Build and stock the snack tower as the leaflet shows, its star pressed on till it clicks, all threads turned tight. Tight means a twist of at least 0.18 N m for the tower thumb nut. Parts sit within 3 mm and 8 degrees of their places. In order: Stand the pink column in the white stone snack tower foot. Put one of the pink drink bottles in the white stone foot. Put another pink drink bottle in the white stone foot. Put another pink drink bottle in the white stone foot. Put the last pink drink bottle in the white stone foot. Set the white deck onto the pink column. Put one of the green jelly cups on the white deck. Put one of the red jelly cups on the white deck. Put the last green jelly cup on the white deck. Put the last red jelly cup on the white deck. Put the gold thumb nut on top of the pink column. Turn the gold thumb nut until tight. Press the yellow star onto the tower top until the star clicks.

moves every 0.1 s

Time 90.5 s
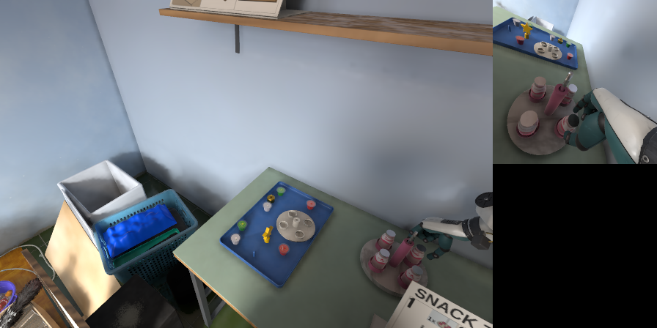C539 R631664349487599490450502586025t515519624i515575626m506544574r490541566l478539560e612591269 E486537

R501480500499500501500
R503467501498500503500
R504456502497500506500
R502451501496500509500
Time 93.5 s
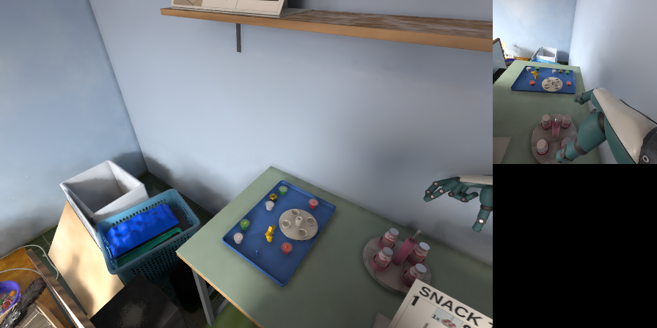C539 R630623349463590479450500586096t515488623i524601626m506606625r490541566l478539560e610576275 E486537

B494551500
R494494486 B494558500
R496494484501500500500 B494559501
R495500488 B493555503
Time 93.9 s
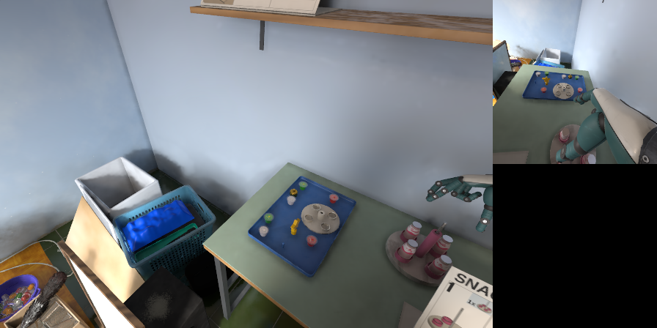C539 R631621348463591479449500586096t515488623i524601626m506606625r490541566l478539560e613575274 E486537

R489501494499500500500 B495549502
B497539501
B498526500
B499511500
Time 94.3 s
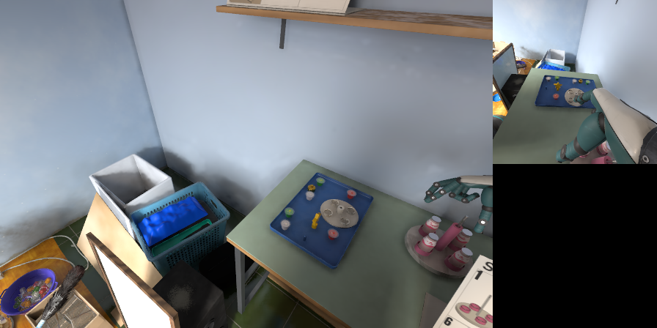C539 R631621347464590478449501586096t515488623i524601626m506606625r490541566l478539560e616575273 E486537

hold
R499502497
R496499497
hold
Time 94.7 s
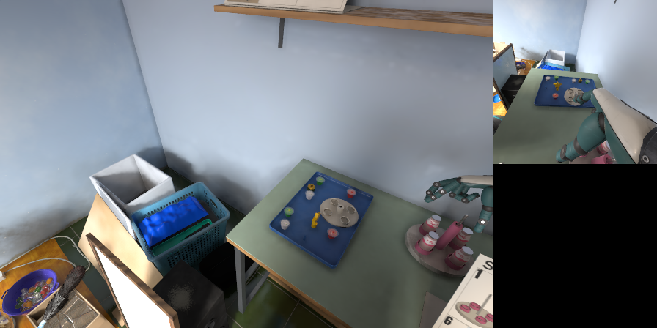C539 R630622347463590477449501586096t515488623i524601626m506606625r490541566l478539560e612575273 E486537

R492496491
R493497489
hold
hold
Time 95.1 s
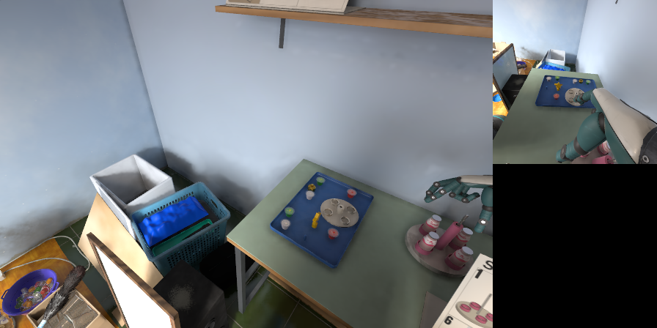C539 R630621347463590477449501586096t515488623i524601626m506606625r490541566l478539560e614574272 E486537

hold
hold
hold
hold
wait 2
